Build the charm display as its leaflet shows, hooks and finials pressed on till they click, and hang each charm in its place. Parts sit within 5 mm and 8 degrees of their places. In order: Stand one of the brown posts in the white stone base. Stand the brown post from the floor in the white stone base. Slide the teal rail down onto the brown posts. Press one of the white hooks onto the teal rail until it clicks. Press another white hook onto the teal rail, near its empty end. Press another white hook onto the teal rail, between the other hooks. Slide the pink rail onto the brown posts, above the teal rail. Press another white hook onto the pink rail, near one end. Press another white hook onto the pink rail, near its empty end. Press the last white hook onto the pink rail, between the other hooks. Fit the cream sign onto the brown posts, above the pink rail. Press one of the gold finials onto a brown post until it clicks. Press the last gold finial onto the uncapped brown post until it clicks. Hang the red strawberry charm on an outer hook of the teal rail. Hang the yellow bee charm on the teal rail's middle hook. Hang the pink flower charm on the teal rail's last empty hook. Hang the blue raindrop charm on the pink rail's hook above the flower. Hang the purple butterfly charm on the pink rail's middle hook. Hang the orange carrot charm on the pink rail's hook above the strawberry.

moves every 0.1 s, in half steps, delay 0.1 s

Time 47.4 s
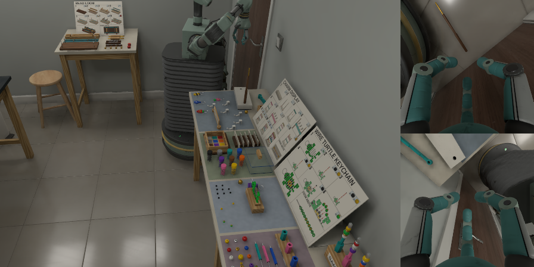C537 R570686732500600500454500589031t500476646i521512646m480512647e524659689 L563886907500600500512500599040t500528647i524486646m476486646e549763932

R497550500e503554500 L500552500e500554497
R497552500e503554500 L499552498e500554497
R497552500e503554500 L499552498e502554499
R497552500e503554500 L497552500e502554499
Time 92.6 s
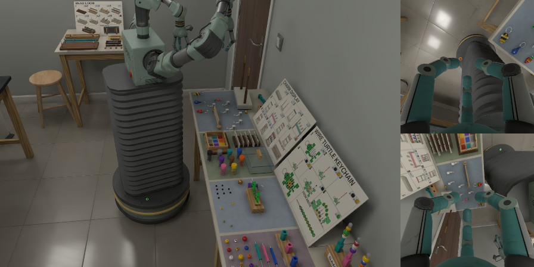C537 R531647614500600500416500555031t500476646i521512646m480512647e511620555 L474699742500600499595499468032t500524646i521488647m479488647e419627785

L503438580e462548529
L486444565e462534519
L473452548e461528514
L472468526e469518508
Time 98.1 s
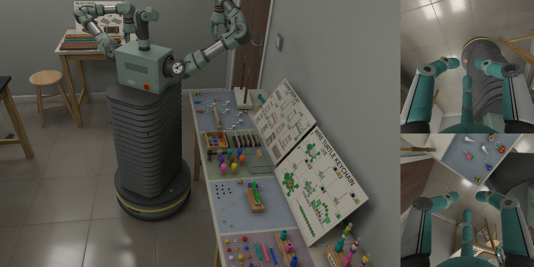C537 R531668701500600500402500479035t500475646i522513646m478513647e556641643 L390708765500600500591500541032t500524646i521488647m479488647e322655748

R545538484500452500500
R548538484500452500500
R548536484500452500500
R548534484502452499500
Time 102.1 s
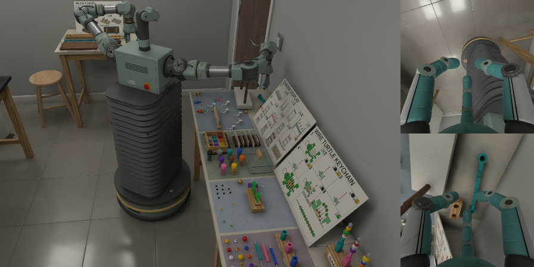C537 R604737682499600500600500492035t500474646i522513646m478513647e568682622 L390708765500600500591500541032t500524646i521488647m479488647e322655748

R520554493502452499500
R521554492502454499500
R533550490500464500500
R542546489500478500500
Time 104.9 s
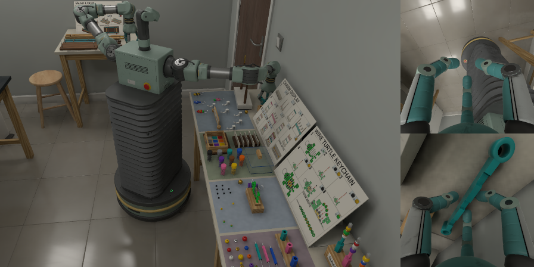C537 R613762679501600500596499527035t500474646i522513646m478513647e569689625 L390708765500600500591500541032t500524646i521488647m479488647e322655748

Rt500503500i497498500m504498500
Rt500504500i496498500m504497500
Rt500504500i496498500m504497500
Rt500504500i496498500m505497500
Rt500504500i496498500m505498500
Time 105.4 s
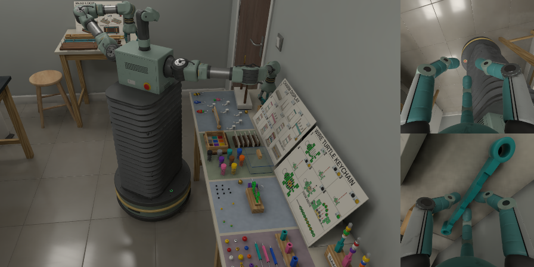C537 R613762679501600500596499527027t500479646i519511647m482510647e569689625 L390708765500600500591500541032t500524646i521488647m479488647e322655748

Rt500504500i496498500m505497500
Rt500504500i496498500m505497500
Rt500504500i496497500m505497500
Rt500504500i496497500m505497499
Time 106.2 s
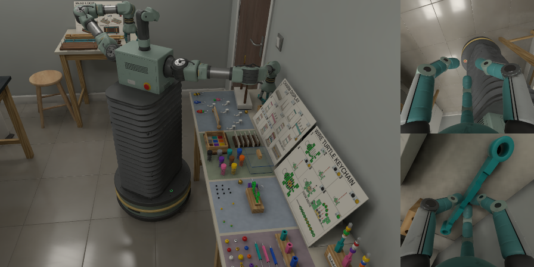C537 R613762679501600500596499527012t500482647i509506647m488507646e569689625 L390708765500600500591500541032t500524646i521488647m479488647e322655748

Rt500502500i498498499m500499500
Rt500508497i492495495m508495496
Rt500514493i486491490m515491491
Rt500517491i483488486m518489488
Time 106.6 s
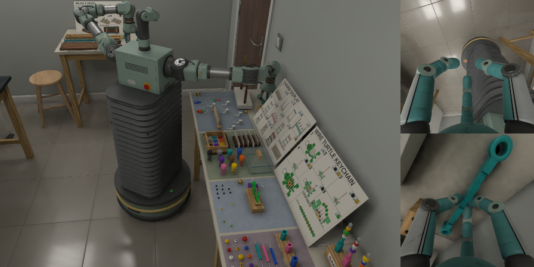C537 R613762679501600500596499527006t500484646i505505646m492505644e569689625 L390708765500600500591500541032t500524646i521488647m479488647e322655748

Ri483488487
hold
hold
R499476498
R497456500
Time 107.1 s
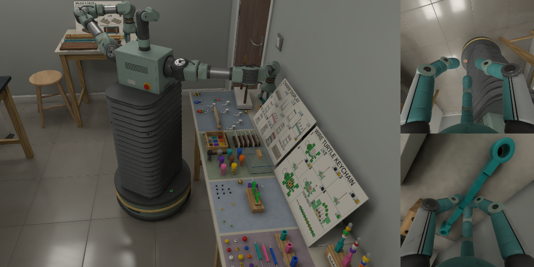C537 R613762679501600500596499527004t500484646i504505645m493505644e569689625 L390708765500600500591500541032t500524646i521488647m479488647e322655748

R491444502500502500500
R482444503500504500500
R475438506500506500500
R469428508500508500500
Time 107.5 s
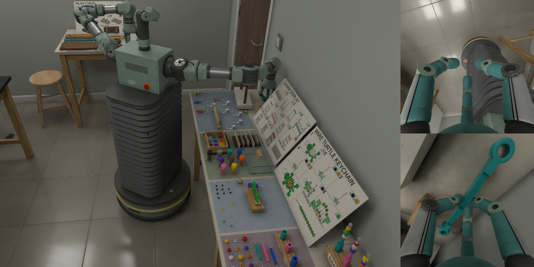C537 R611754679501600500597499525004t500484646i504505645m493505644e569687623 L390708765500600500591500541032t500524646i521488647m479488647e322655748

R461406512500510500500
R455390514500512500500
R452376516500514500500
R453370518498514501500
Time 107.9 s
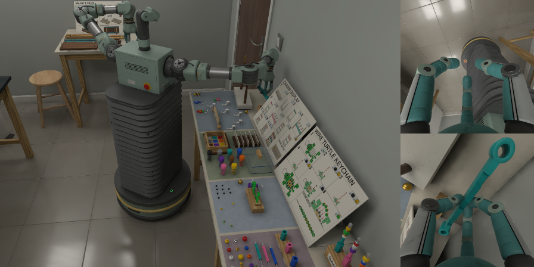C537 R605739681501600501598499520004t500484646i504505645m493505644e568684621 L390708765500600500591500541032t500524646i521488647m479488647e322655748

R454368519498514501500e498448521
R454368522498514501500
R452368523500514500500
R452368523500516500500
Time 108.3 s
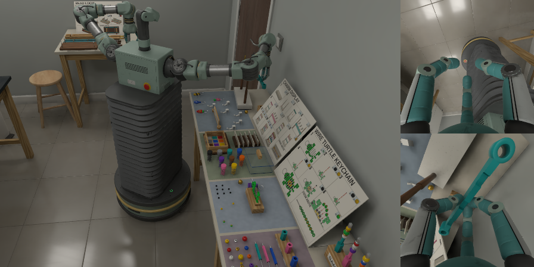C537 R599720684501600500599499513004t500484646i504505645m493505644e568678623 L390708765500600500591500541032t500524646i521488647m479488647e322655748

R449370526500514500500
R449374528498514501500
R445386534e478410541
R444402535
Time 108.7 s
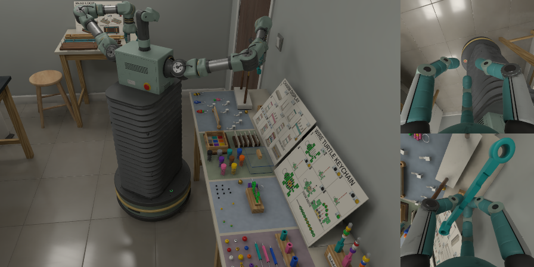C537 R590696689501600500600499503004t500484646i504505645m493505644e565663629 L390708765500600500591500541032t500524646i521488647m479488647e322655748

R448434531500502500500
R456468525
R470506517
R481528512
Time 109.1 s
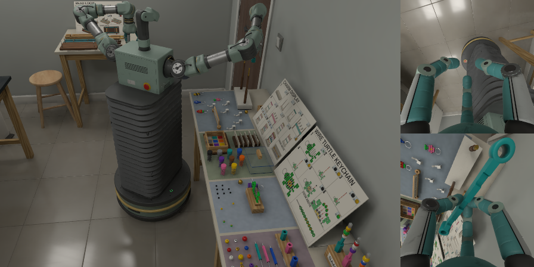C537 R581686695501600500600499502004t500484646i504505645m493505644e563656633 L390708765500600500591500541032t500524646i521488647m479488647e322655748

R491528504
hold
hold
hold
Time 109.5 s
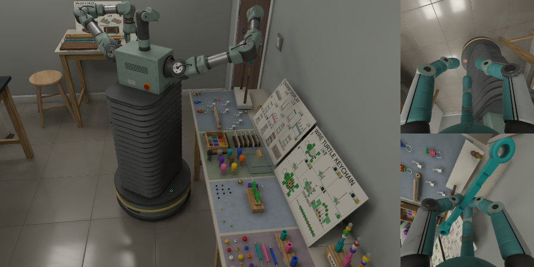C537 R580690696500600500600500502004t500484646i504505645m493505644e564659633 L390708765500600500591500541032t500524646i521488647m479488647e322655748

hold
R493500490501498504500
R490504483500496507500
R486506475503494510500
R486506475503494510500
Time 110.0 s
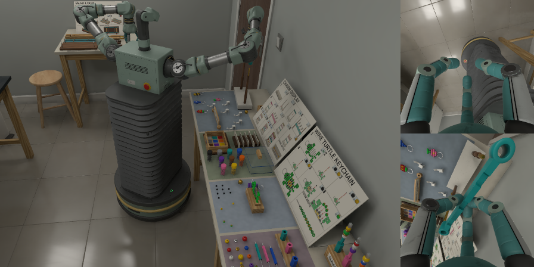C537 R579691695499600500600501503004t500484646i504505645m493505644e564659632 L390708765500600500591500541032t500524646i521488647m479488647e322655748

R490508483
R493514490i485488488
R498520497
R499526498
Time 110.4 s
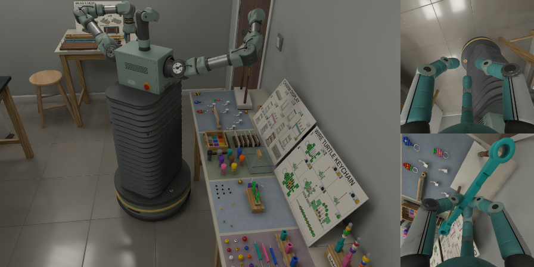C537 R578693692494600501600506505004t500484646i504505645m493505644e565663628 L390708765500600500591500541032t500524646i521488647m479488647e322655748

R499536498
R498544497
R498550497
R499548498
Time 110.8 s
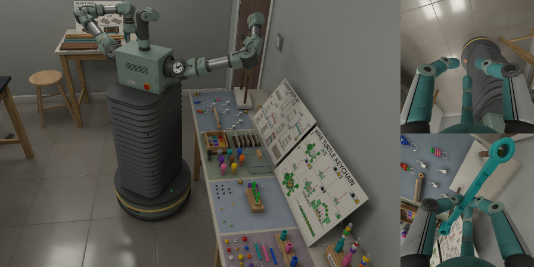C537 R578700692494600501600506505004t500484646i504505645m493505644e566667627 L390708765500600500591500541032t500524646i521488647m479488647e322655748

R497538500
R497526500
R499516498
R498514497
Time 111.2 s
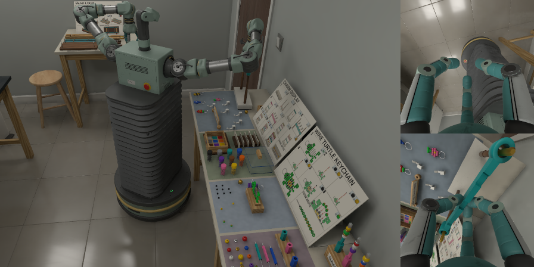C537 R578707692494600501600506505004t500484646i504505645m493505644e567671626 L390708765500600500591500541032t500524646i521488647m479488647e322655748

hold
hold
hold
hold
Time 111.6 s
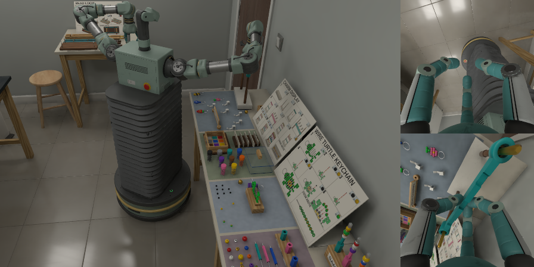C537 R578708692494600501600506505004t500484646i504505645m493505644e567672626 L390708765500600500591500541032t500524646i521488647m479488647e322655748

R499520498
R499544498
R499566498
R499570498
R499570498
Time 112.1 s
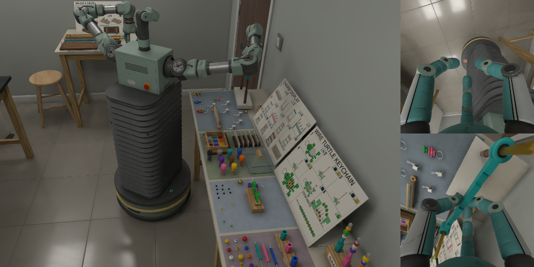C537 R578716692494600501600506505004t500484646i504505645m493505644e568676624 L390708765500600500591500541032t500524646i521488647m479488647e322655748

R496568498
R496562498
R499552498
R499538498
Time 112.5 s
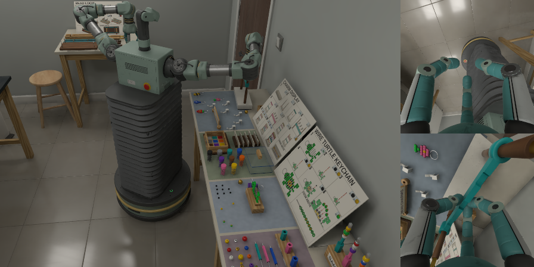C537 R578728692494600501600506505004t500484646i504505645m493505644e568681623 L390708765500600500591500541032t500524646i521488647m479488647e322655748

R499524498
hold
R497502500
hold
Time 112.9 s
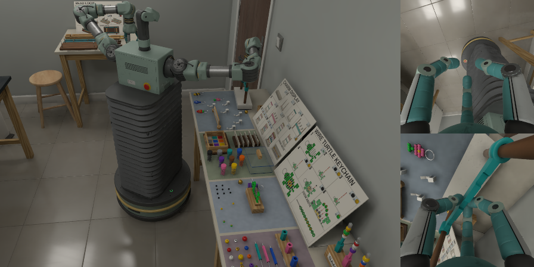C537 R578732692494600501600506505004t500484646i504505645m493505644e568682622 L390708765500600500591500541032t500524646i521488647m479488647e322655748

hold
R499498498t500512494i489490492m511493493
Rt500504498i496497498m504497498
Rt500499500i501500500m499500500
Rt500498500i502501500m498501500
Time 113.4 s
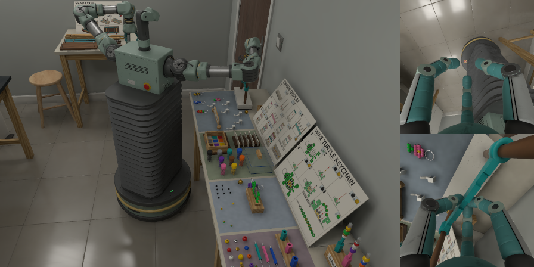C537 R578732692494600501600506505006t500483646i505505645m493505644e568682622 L390708765500600500591500541032t500524646i521488647m479488647e322655748

Rt500497500i503502500m497502500
Rt500497500i503502500m497502500
Rt500490500i515508500m489506501
Rt500493500i514506501m489506502
